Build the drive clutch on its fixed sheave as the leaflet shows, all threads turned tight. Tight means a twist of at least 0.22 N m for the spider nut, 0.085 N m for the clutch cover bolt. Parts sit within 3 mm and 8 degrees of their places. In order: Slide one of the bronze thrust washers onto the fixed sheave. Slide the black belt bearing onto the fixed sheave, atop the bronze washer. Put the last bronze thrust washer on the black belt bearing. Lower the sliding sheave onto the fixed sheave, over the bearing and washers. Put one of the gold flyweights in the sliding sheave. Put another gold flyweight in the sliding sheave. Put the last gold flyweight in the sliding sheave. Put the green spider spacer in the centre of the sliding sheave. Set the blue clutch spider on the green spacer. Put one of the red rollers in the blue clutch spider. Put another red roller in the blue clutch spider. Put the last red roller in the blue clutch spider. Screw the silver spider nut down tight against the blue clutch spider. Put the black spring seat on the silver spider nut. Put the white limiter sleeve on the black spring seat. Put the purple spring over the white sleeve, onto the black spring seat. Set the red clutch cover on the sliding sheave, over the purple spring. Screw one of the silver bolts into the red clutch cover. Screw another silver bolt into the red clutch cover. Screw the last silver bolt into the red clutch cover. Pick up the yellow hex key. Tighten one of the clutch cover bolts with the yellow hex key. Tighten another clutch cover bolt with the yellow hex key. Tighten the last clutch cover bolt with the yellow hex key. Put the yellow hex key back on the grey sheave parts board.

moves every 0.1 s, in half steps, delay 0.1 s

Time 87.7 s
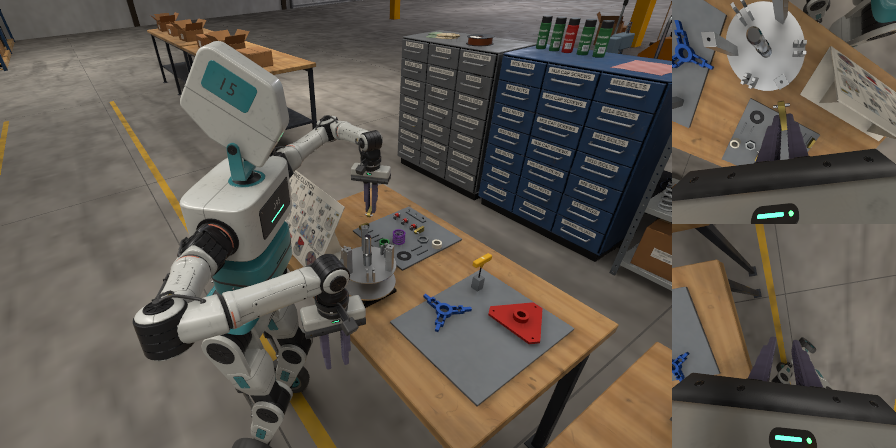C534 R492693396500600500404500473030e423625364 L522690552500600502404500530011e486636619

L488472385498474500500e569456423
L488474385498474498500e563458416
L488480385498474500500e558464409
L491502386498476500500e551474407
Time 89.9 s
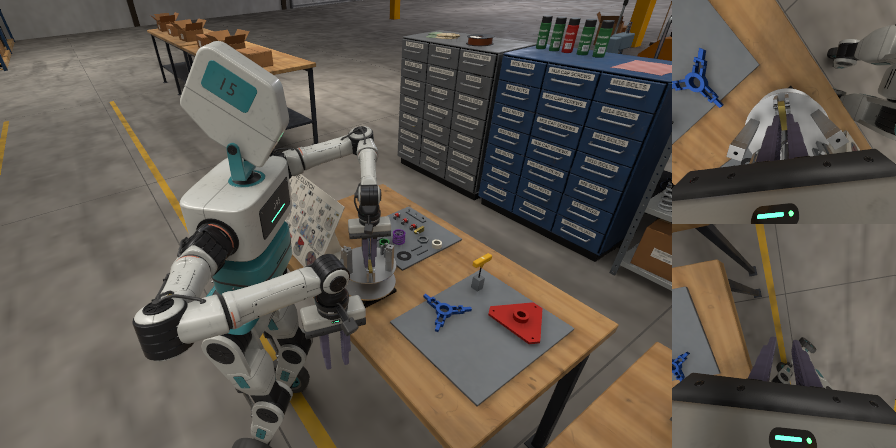C534 R492693396500600500404500473030e423625364 L518714506500600501400500494011e515633579

L500530500
L500522500500500500510
L500510500500500500509
L500502500
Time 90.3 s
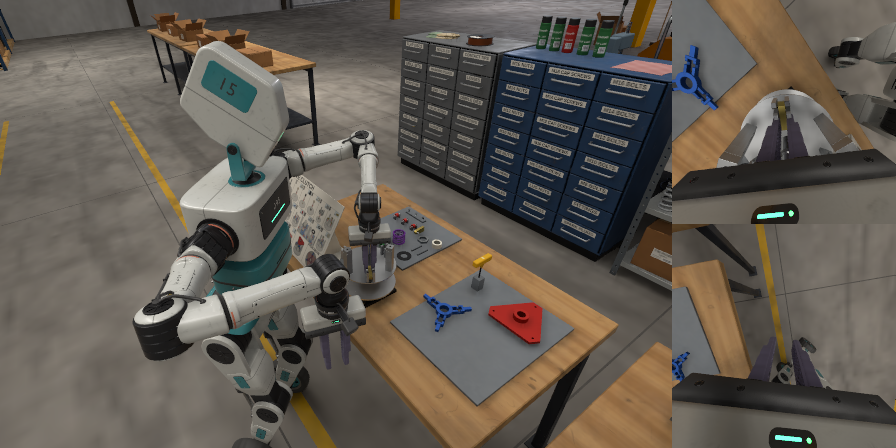C534 R492693396500600500404500473030e423625364 L518720506500600501400500494011e516637579

hold
hold
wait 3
L500482500
L500460500
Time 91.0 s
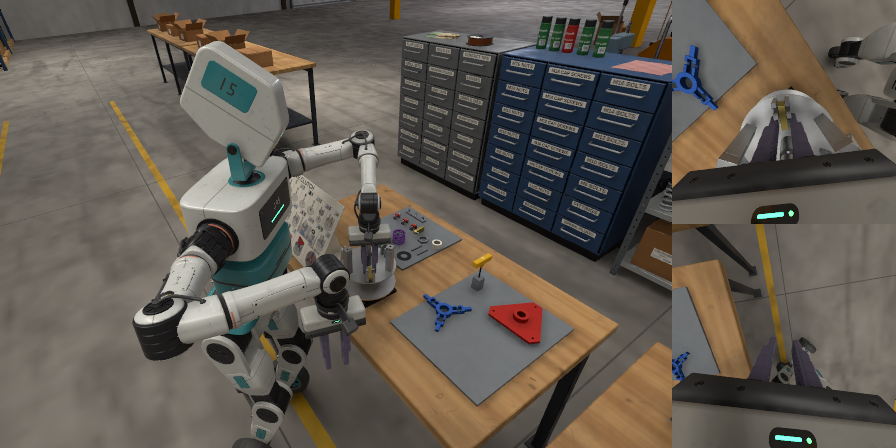C534 R492693396500600500404500473030e423625364 L518720506500600501400500494020e516637579

L500434500
L500410500e491454505
L500392502e487446508
L499384510500504500500e483450510
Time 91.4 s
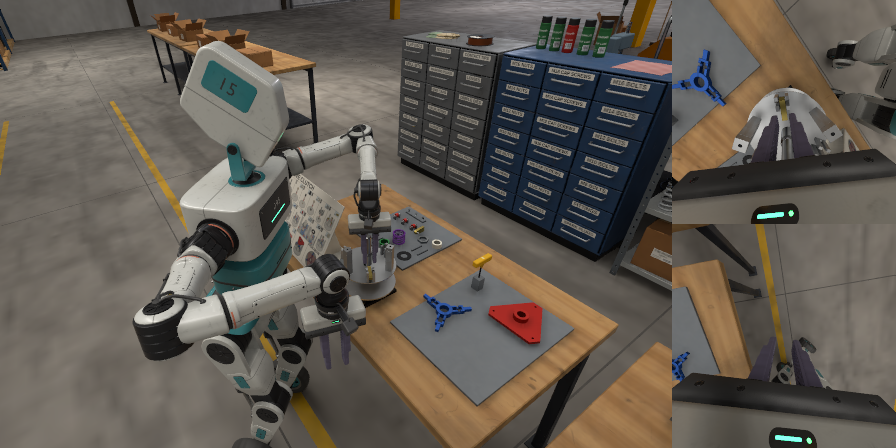C534 R492693396500600500404500473030e423625364 L518706506501600500400501494020e514630580

L498394536500510502500e474458533
L500416566500518502500
L499462595500526500500
L499506611502530500500
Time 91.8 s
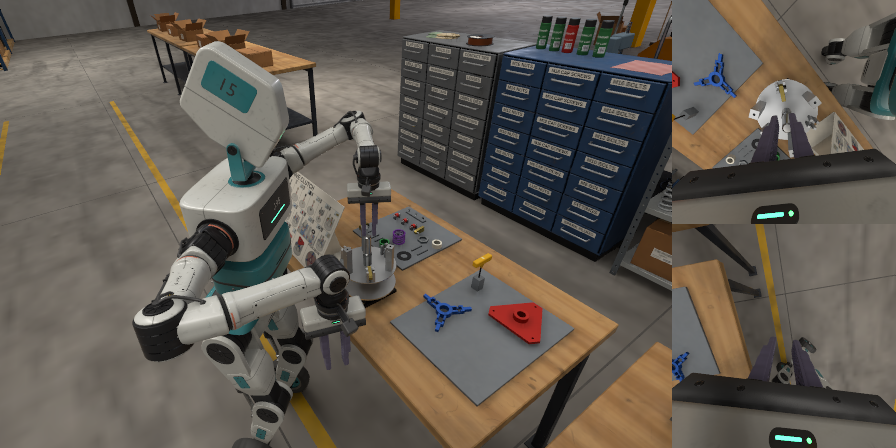C534 R492693396500600500404500473030e423625364 L518683514500600500400500502020e509621588

L500532617502530502500
L500542617502530502500
L500546617502530502500
L500546615502532500500
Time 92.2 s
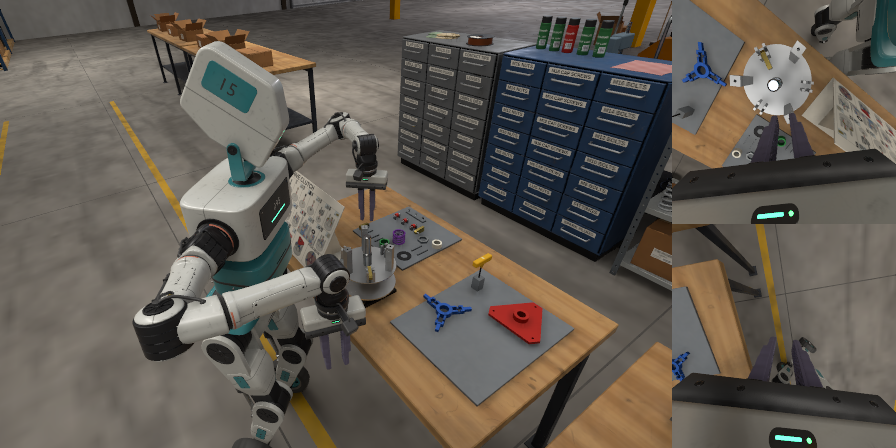C534 R492693396500600500404500473030e423625364 L517688538500600499403500524020e496631610

L500546615502532500500
L500546615502530500500
L500546615502530500500
L500546615502532500503
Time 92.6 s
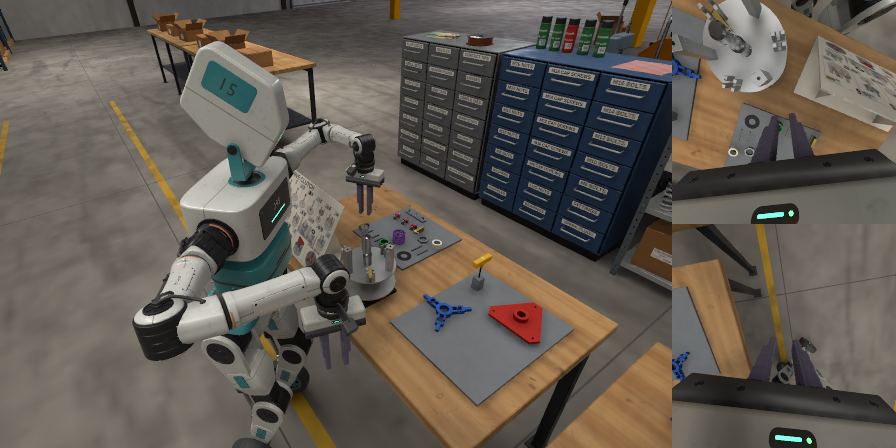C534 R492693396500600500404500473030e423625364 L517698564500600499411501547020e475641626

L500546615502532502500
L499546613502530500500e421522515
L499550611502530500500e431522510
L500560605502528500500e442514507
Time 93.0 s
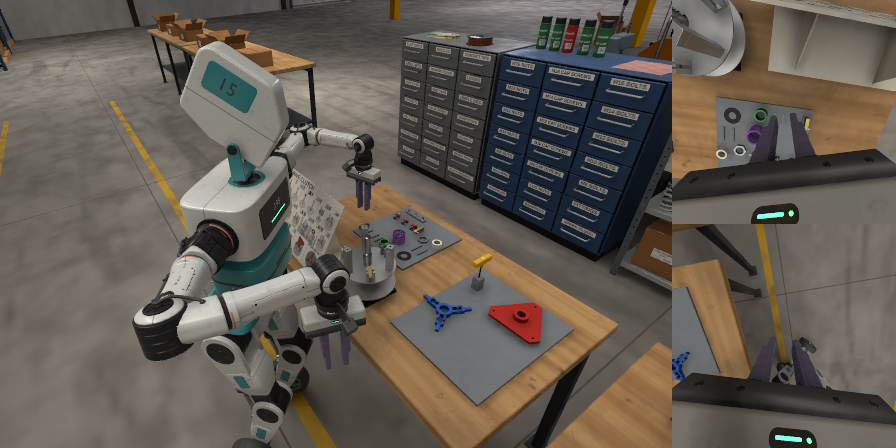C534 R492693396500600500404500473030e423625364 L517708589500600499425500566023e455647632

L500576589500524500500e460508503
L500590568502520500500e480506500
L501586542502512498500
L502574518
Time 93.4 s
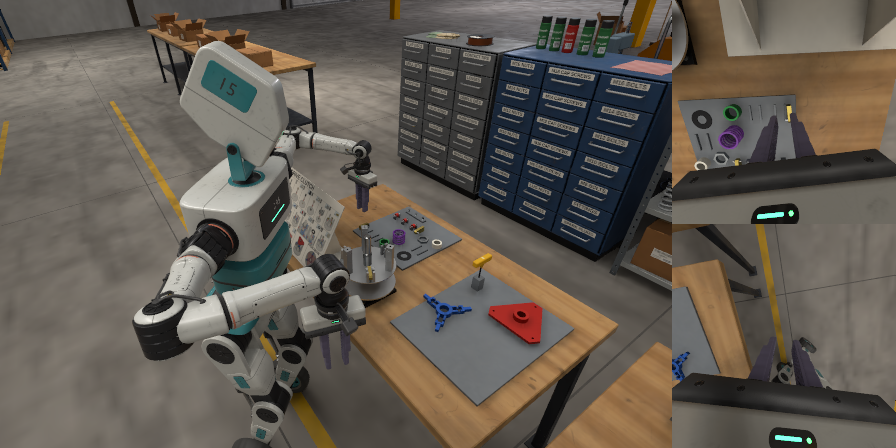C534 R492693396500600500404500473030e423625364 L517724609499600499438500579023e446649633

L500550504502502500500
L500526500
L502510500
hold
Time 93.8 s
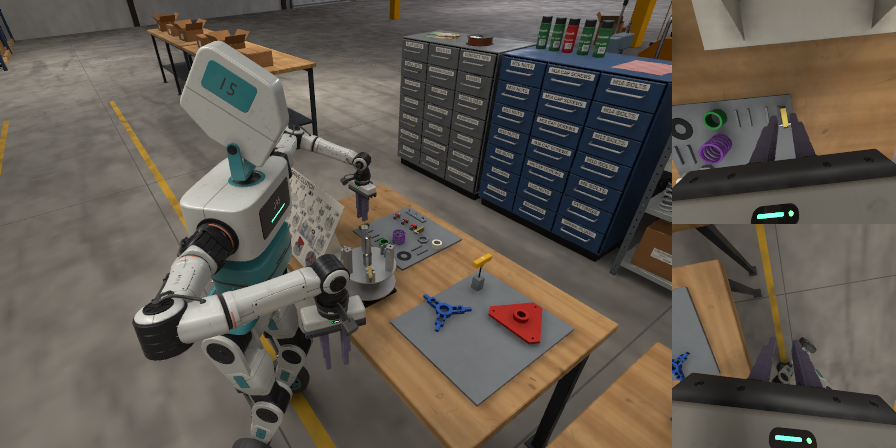C534 R492693396500600500404500473030e423625364 L517736612499600500440500580023e448649633

hold
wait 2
L500512498500498498500
L500524498
L500528500500498500500
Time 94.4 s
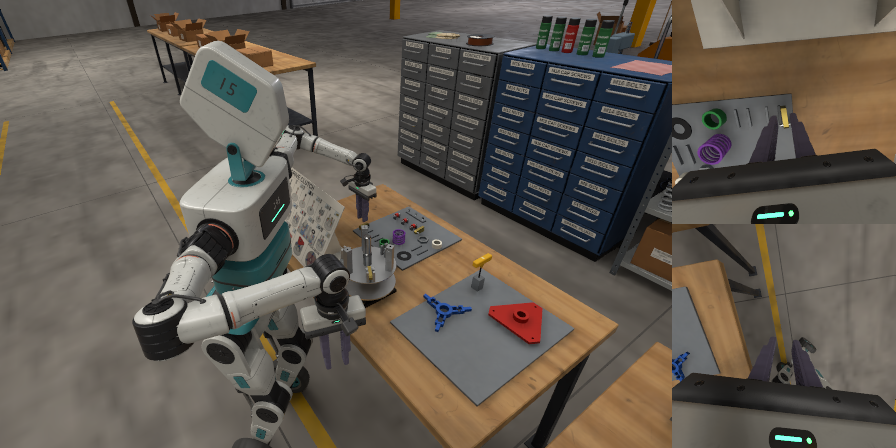C534 R492693396500600500404500473030e423625364 L517737611500600500440500580023e448649633

L500528500
L500528500
L498526500
L500520500
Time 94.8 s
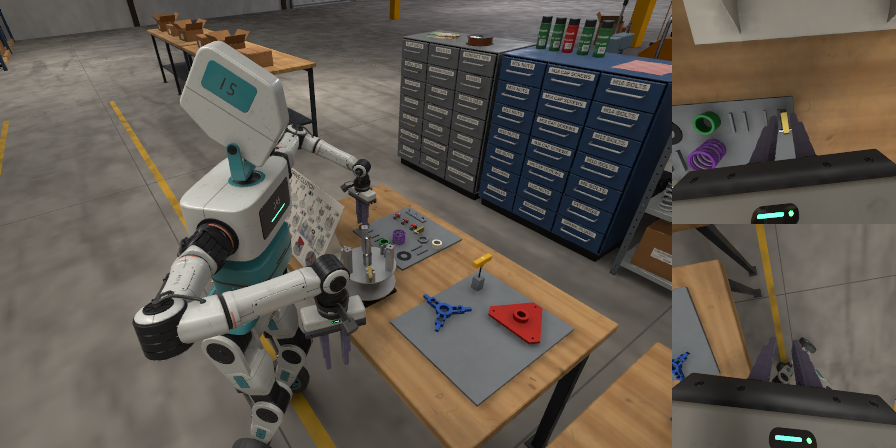C534 R492693396500600500404500473030e423625364 L517744611500600500439500579023e450648632

L500514500500500498477
hold
L500502500
hold
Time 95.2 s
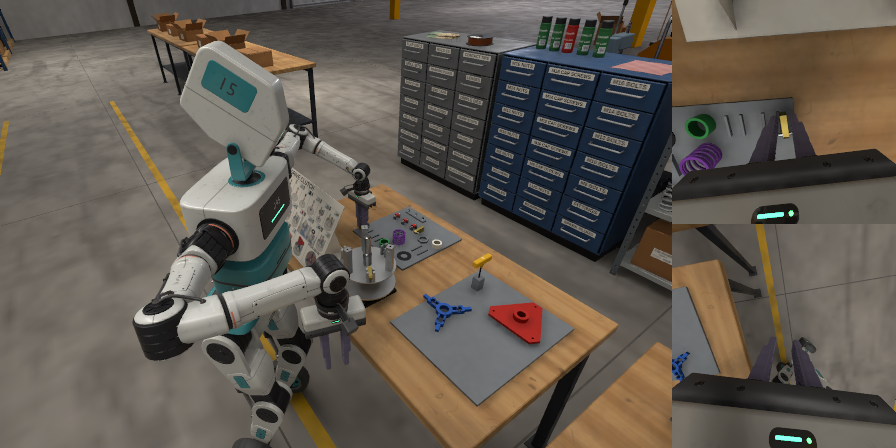C534 R492693396500600500404500473030e423625364 L516747611501600500439500579022e451648632

hold
hold
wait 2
L500482500
L500462498
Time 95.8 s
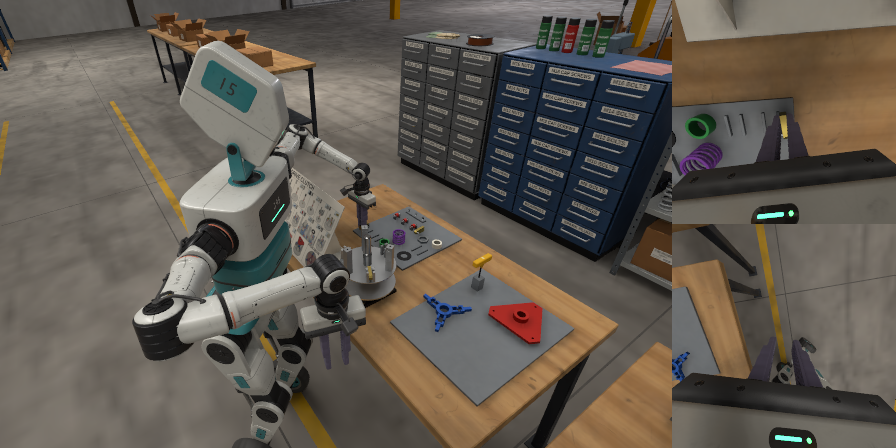C534 R492693396500600500404500473030e423625364 L516747611501600500439500579011e451648632

L501436490e480510500
L502416480
L507406459
L509406437500502502500
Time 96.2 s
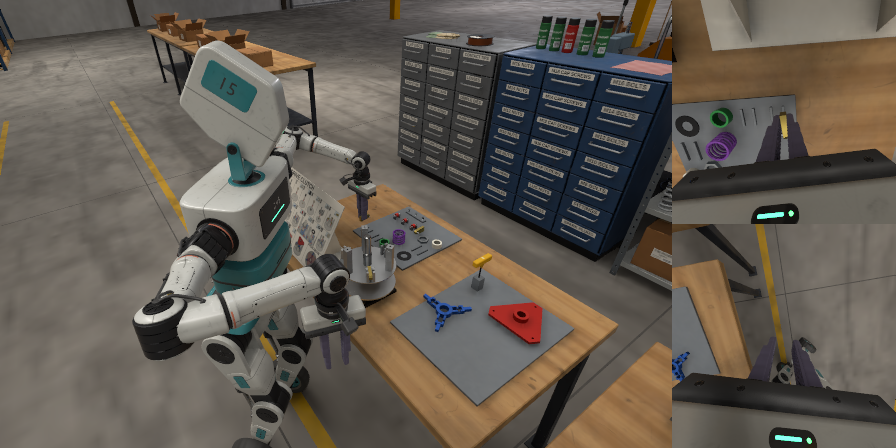C534 R492693396500600500404500473030e423625364 L517731608501600500439501579011e447649633

L512416418
L513428406500502502500
L514438398
L514442394498504500500
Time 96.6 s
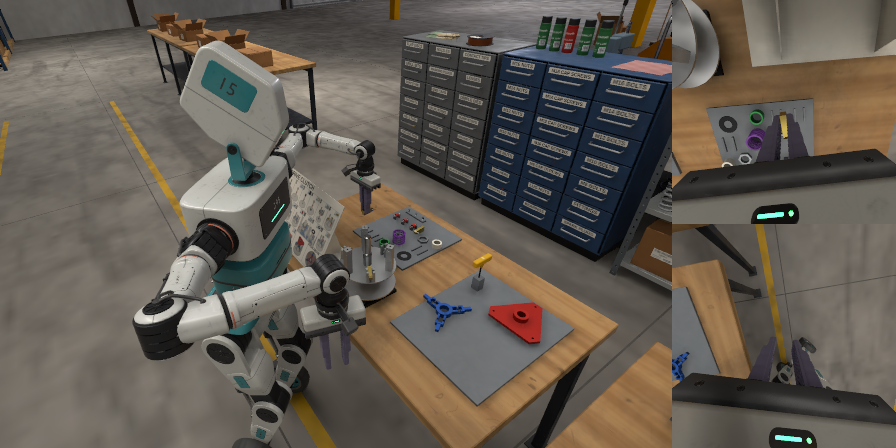C534 R492693396500600500404500473030e424625364 L520713589500600501440500580011e455647632

L514442394
L514442396498502500500
L514442396498502500500e588466457
L514442396498504500500e586454447
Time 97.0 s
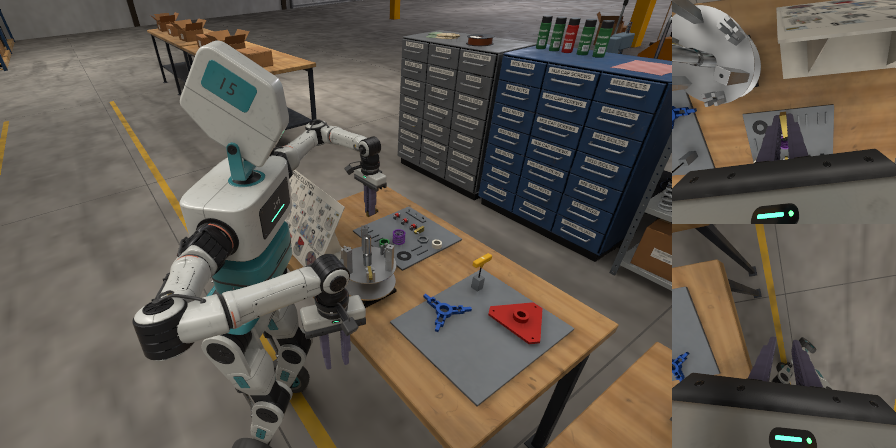C534 R492693396500600500404500473030e424625364 L523701566500600500442500581011e474642626

L514442396
L516446393498502500500
L515464391498504500500
L514490394
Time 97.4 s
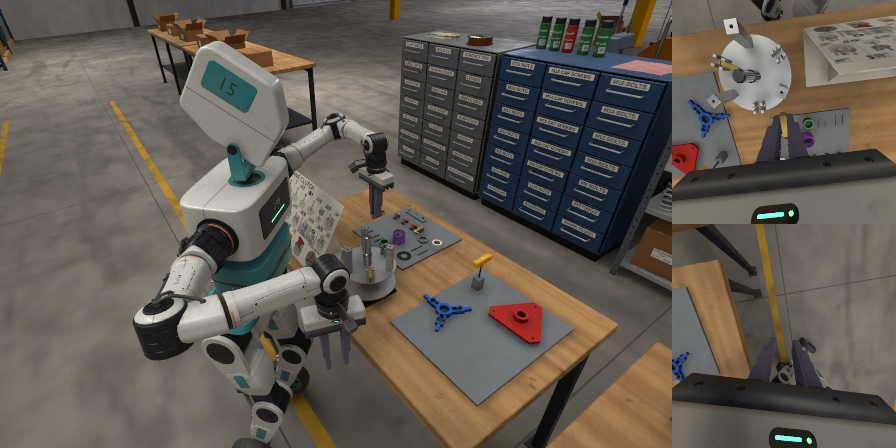C534 R492693396500600500404500473030e424625364 L526688543500600500443500582011e493632613

L510538416
L508582449
L503590477498502498500e515528488
L502576496e504520500
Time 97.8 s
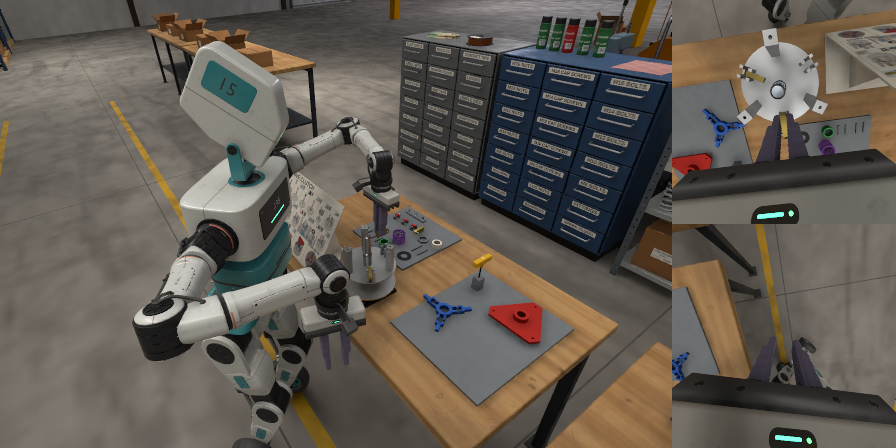C534 R492693396500600500404500473030e423625364 L528699527499600500444500583011e505631599

L500550500e500516504
L500526502
L500510502
hold
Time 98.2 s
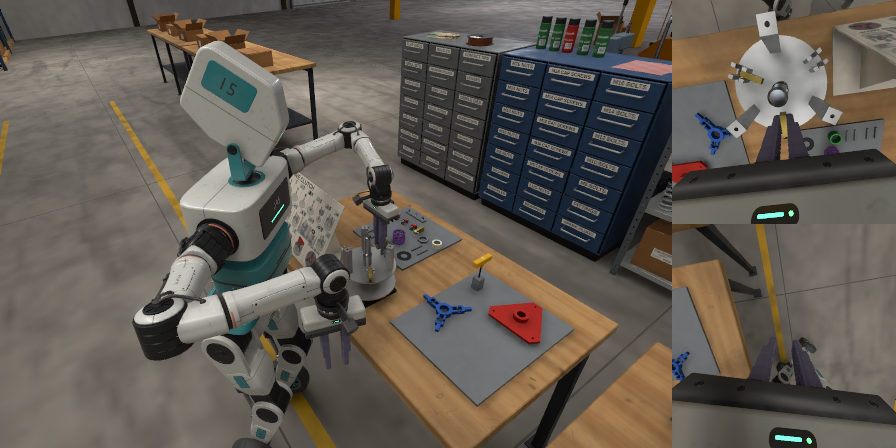C534 R492693396500600500404500473030e423625364 L528709526500600499445501583011e506635598

hold
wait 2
L500508500
L498516500502502500500
L498522500
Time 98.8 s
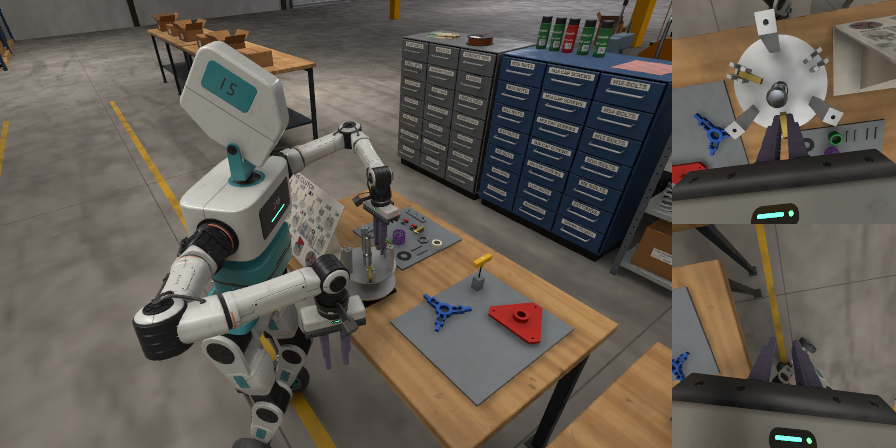C534 R492693396500600500404500473030e423625364 L528710527500600500445500584011e506635599

L500524500500500498500
L500528500
L500534500
L500530500
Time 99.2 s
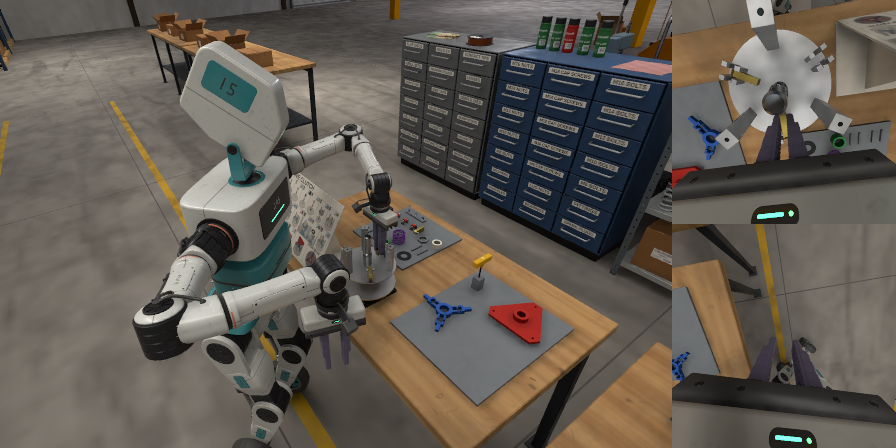C534 R492693396500600500404500473030e423625364 L528716527501600500445501584011e507638598

L500522500500500500510
L500510500500500500509
hold
hold
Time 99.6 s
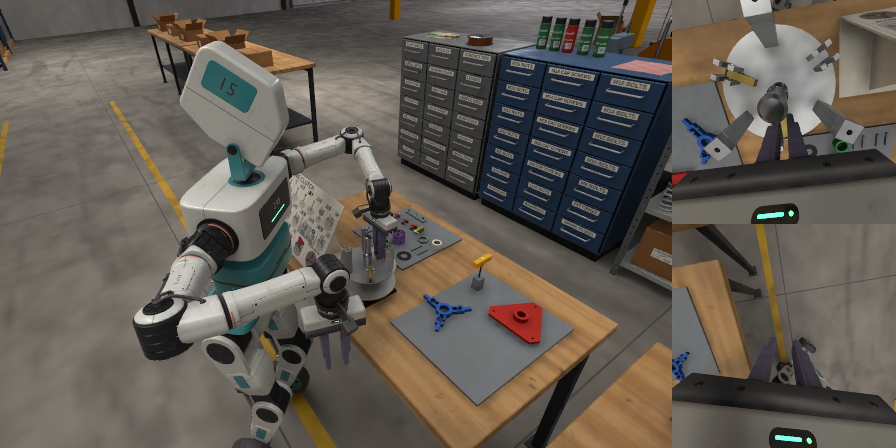C534 R492693396500600500404500473030e423625364 L528720527501600500445500584012e507640598

L500500500
hold
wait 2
L500484500
L500462500
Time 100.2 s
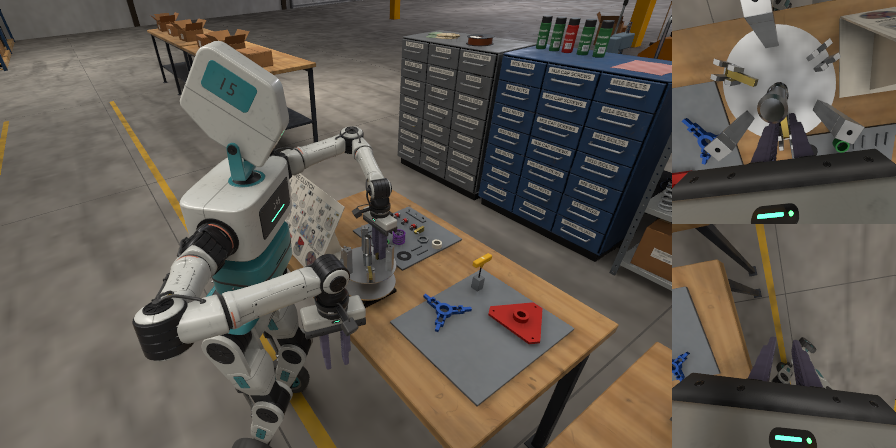C534 R492693396500600500404500473030e423625364 L528720527501600500445501584020e507640598

L500436500
L505422505
L524440533
L544472565e472492536
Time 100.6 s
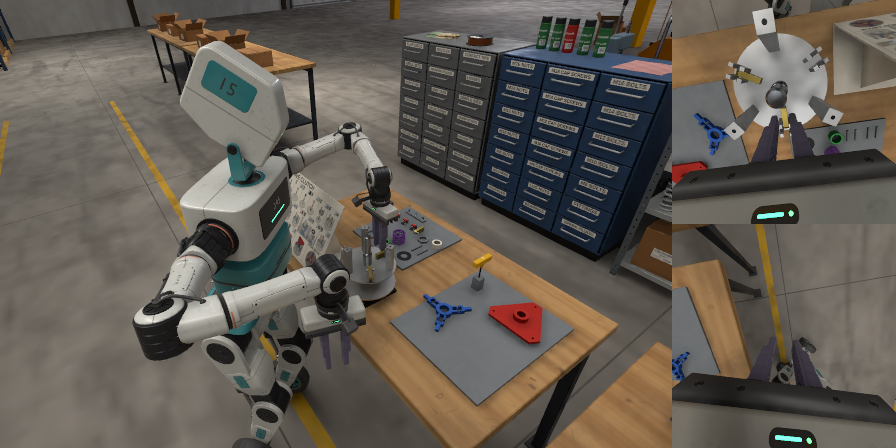C534 R492693396500600500404500473030e423625364 L528707527501600500445501584020e506635599

L556508584500498502500e469504540
L561534589
L561546589
L561546589
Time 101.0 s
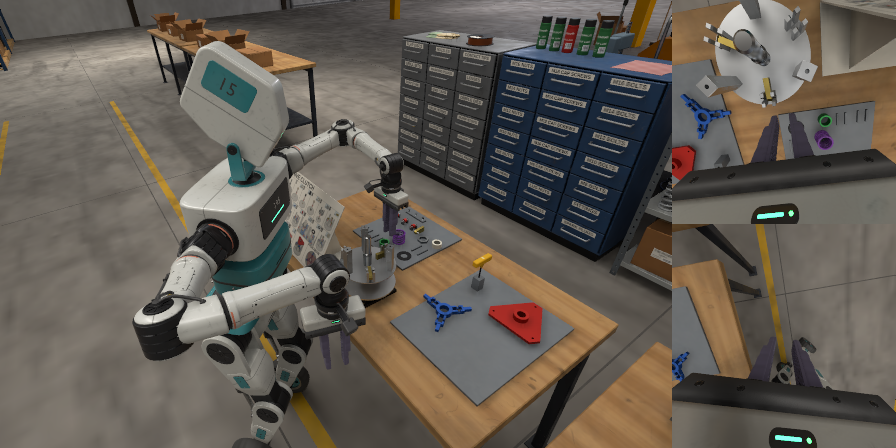C534 R492693396500600500404500473030e423625364 L540707544500600500445500583020e499636607

L561544591502498500500
L561544591
L561546591
L563546591500498498503
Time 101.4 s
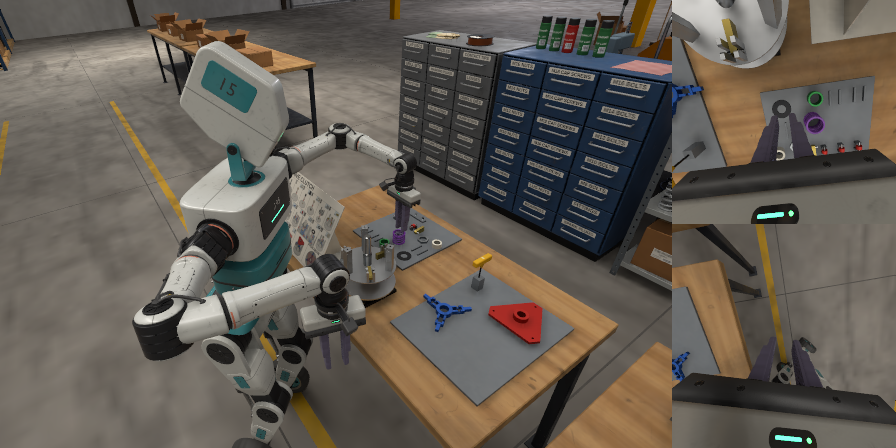C534 R492693396500600500404500473030e423625364 L553717564499600500444500583020e496641611

L563546589e509512491
L563544589e518508482
L563542587e525516473
L560542583502498498500
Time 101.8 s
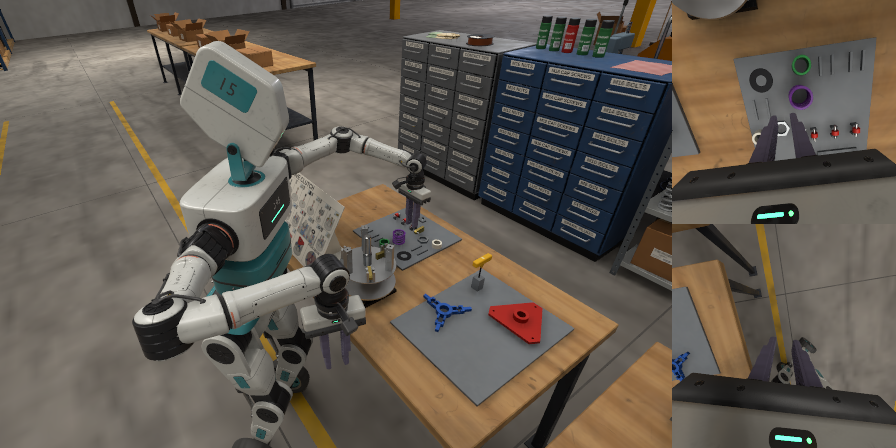C534 R492693396500600500404500473030e423625364 L567727584499600499443500582023e498644609

L550536569
L540528552
L526518533
L516510516
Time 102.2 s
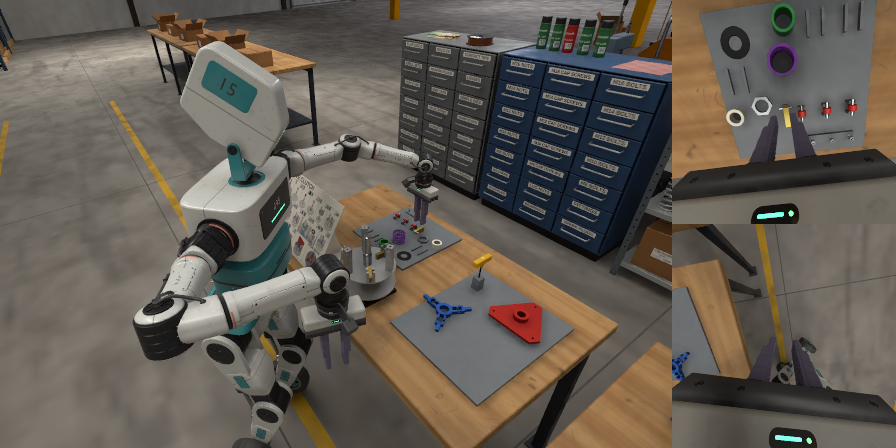C534 R492693396500600500404500473030e423625364 L577735600499600499443500582023e505650601

L509504507
hold
hold
hold
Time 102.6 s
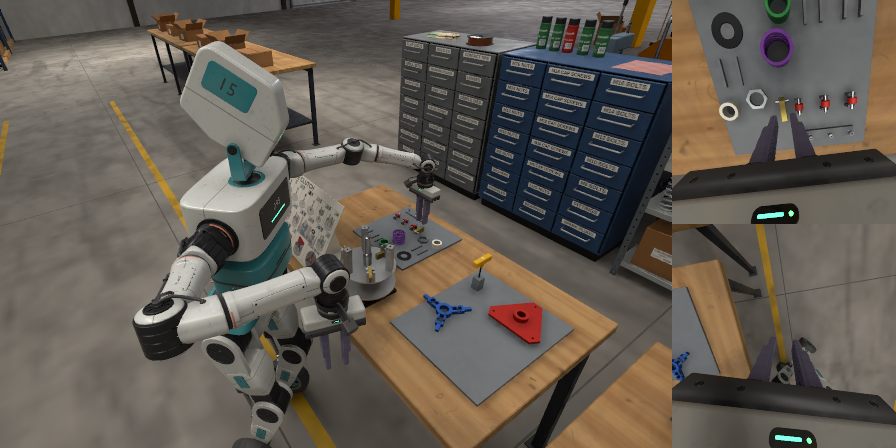C534 R492693396500600500404500473030e423625364 L579736603500600500443500582023e506651599

hold
L500514498
L502528498
L502540500
L500544500
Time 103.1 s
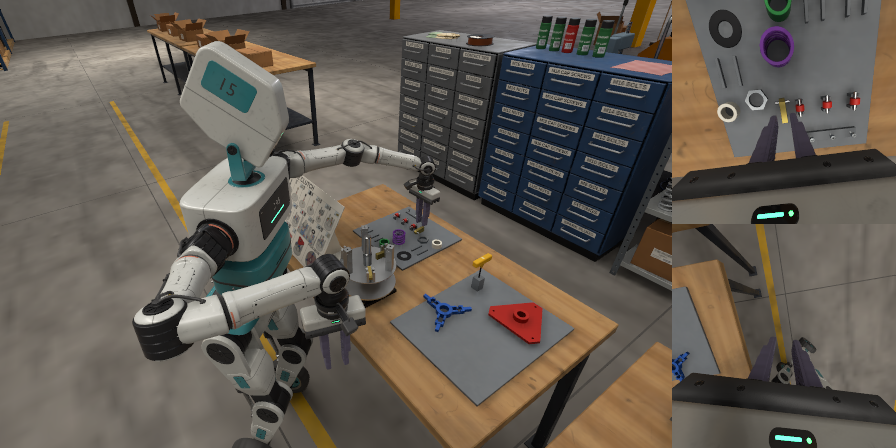C534 R492693396500600500404500473030e423625364 L579739602500600500443500582023e507653598

L498534498
L500518500500500500477
L502508500
hold
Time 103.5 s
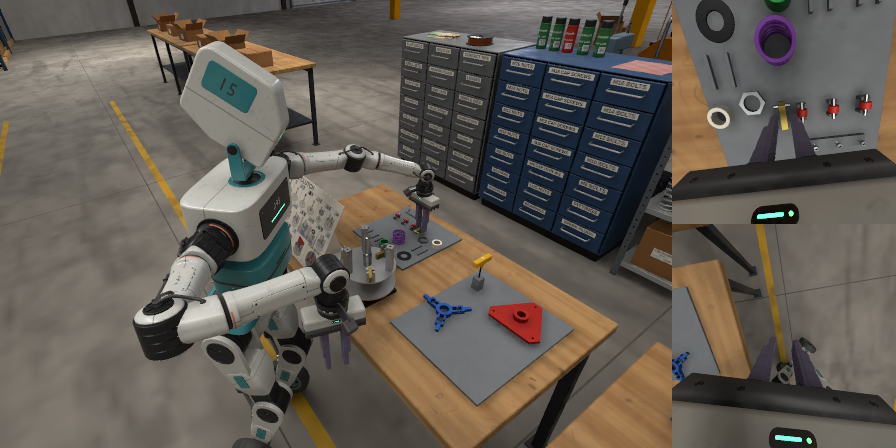C534 R492693396500600500404500473030e423625364 L579747602500600500443500582023e508657595

hold
hold
hold
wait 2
L500484500
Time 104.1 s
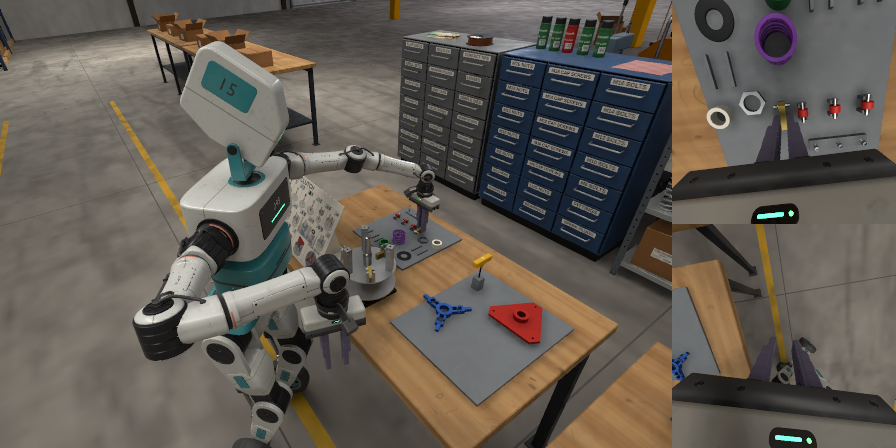C534 R492693396500600500404500473030e423625364 L580747602500600500443500582011e508657595

L500462500
L498434498
L493414493500502500500
L482400480500508502500
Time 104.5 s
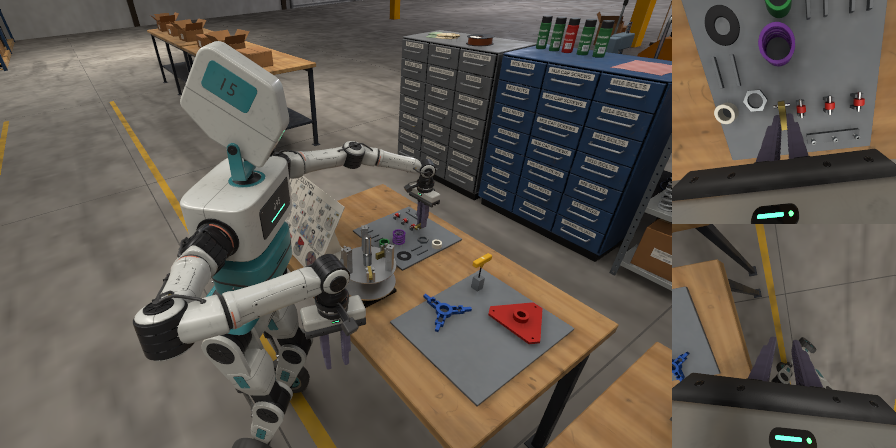C534 R492693396500600500404500473030e423625364 L579739602500600500443500582011e507653598

L468398468500514502500
L452408451498520500500
L438422437498524502500
L427440428498528502500
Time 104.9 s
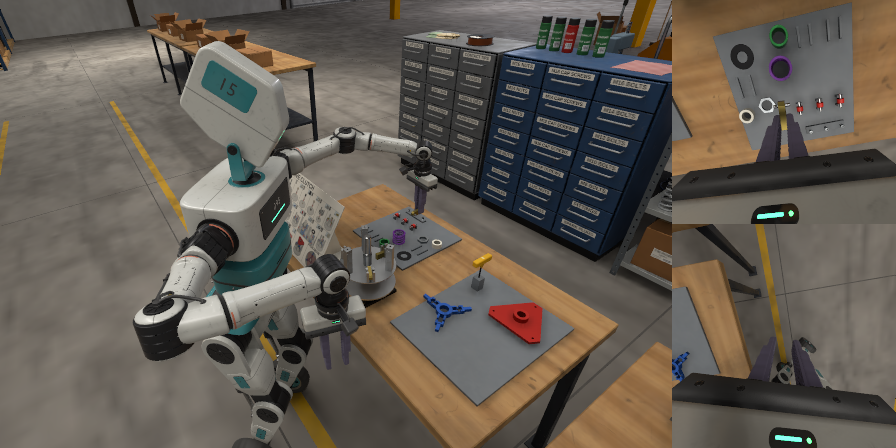C534 R492693396500600500404500473030e423625364 L573718595501600501451500587011e499642608

L424452420498530502500e467478528
L422458419498532502500e474486521
L420458417498532504500e482492514
L420460417498532504500e489490507
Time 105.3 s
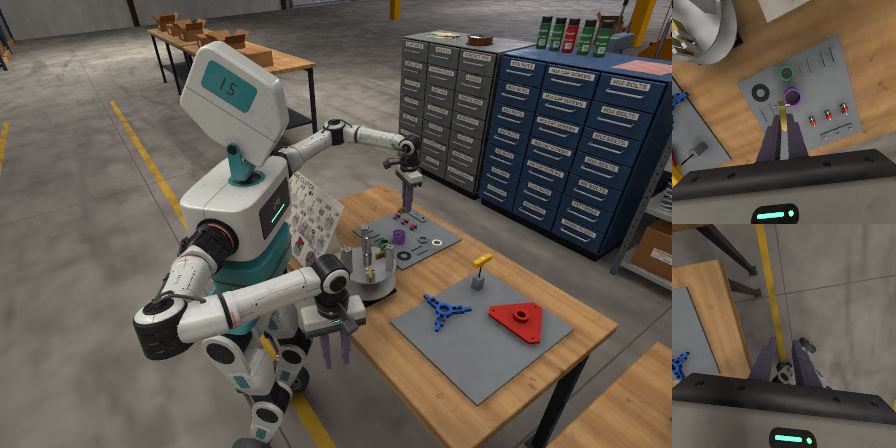C534 R492693396500600500404500473030e424625364 L557706579501600501472500596011e491638616

L422460417498534502500e494488503
L420460419498534502500e500486498
L420458419498532502500
L420458417498532504500
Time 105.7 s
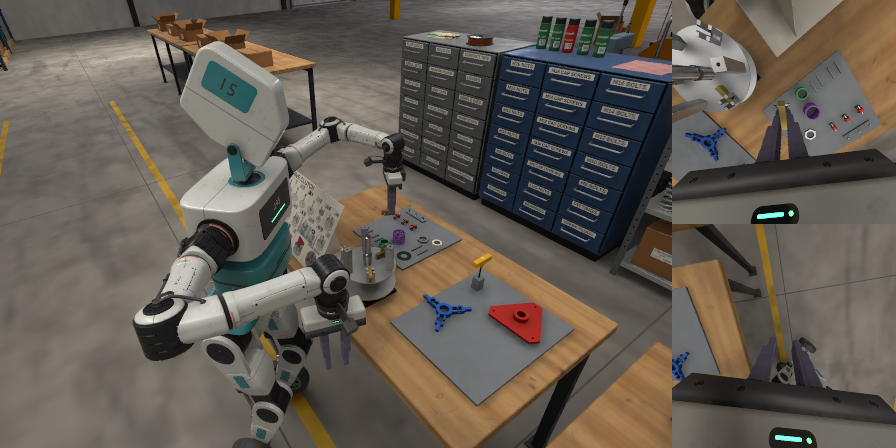C534 R492693396500600500404500473030e423625364 L539697561501600500497500600011e489636617

L422460417500532504500
L421462415500534502500
L419464415498534502500
L420486417498532502500e537470453
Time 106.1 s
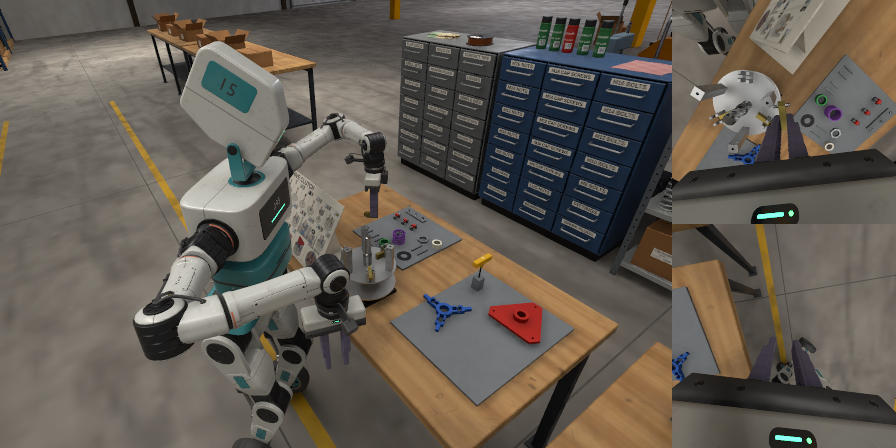C534 R492693396500600500404500473030e423625364 L522688543501600501521499598011e494631612

L424516420498530504500e538476451
L443556440498524504500
L463588462498514502500
L482590482496508502500
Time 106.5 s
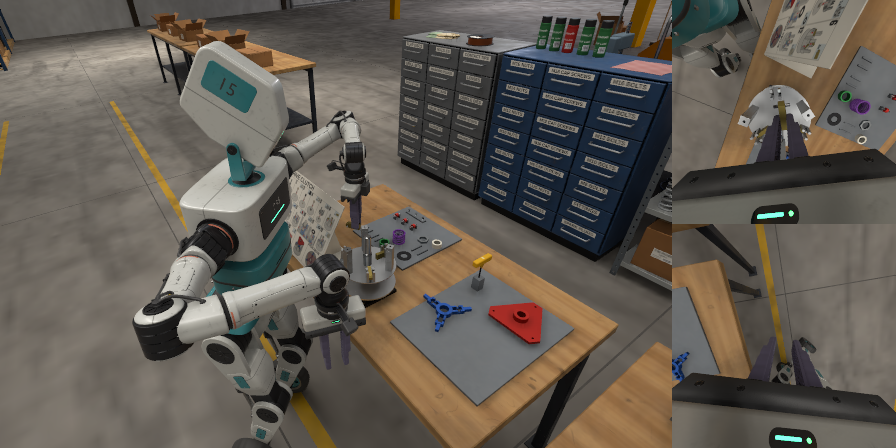C534 R492693396500600500404500473030e424625364 L507691528500600501542499591011e502627602

L493574493
L500548498
L500524500
L500510500
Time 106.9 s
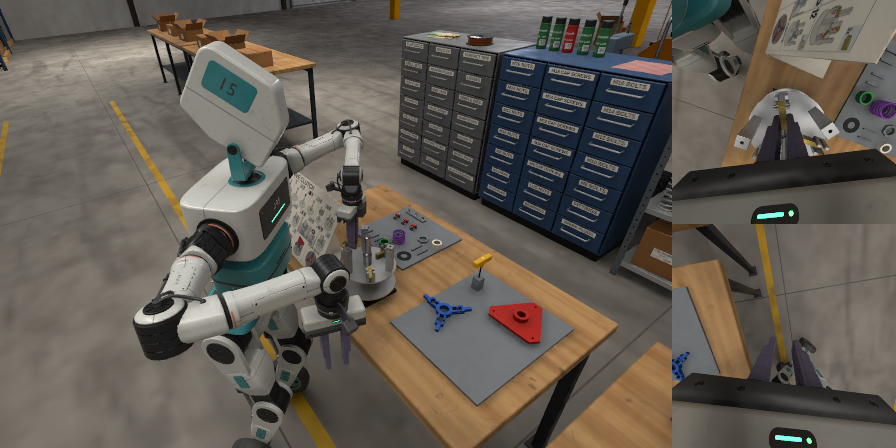C534 R492693396500600500404500473030e423625364 L505707525499600500545500589011e505634600

hold
hold
hold
hold
L500508500502500500500
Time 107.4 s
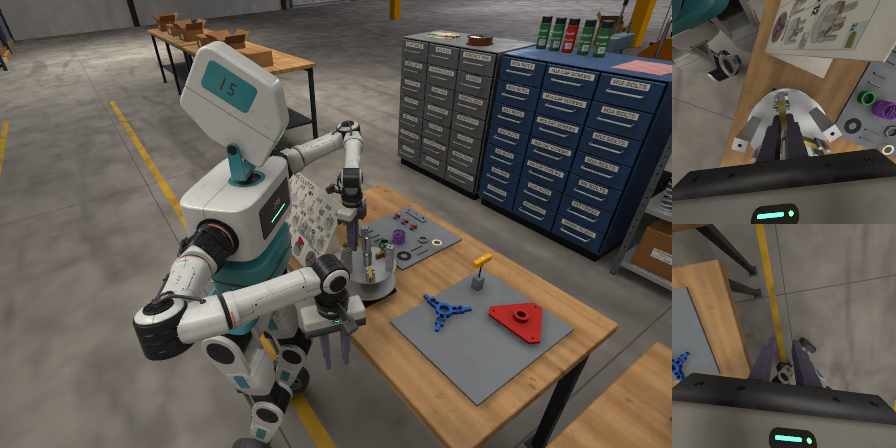C534 R492693396500600500404500473030e423625364 L505709525499600500545501589011e505635600

L500516500502500498500
L500520500e503504494
L500524500e502502498
L500530500
